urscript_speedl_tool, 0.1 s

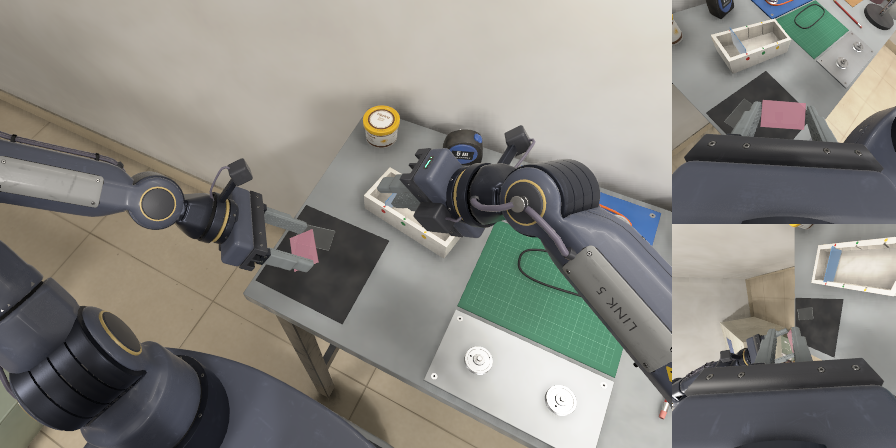R 31 542 367, -61 62 49, 58 77 -26, 22. L -110 645 351, 75 66 3, 18 -16 -97, 64. Camera 751, -7 86 51, 100 9 0

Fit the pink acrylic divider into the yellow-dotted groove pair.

speedl(in_tool([-0.005, -0.002, 0.003, 0.00, 0.00, 0.00]), a=5) # right
rq_move(205) # right
speedl(in_tool([0.124, -0.009, 0.015, -0.47, 0.47, 0.11]), a=5) # left
rq_move(115) # left
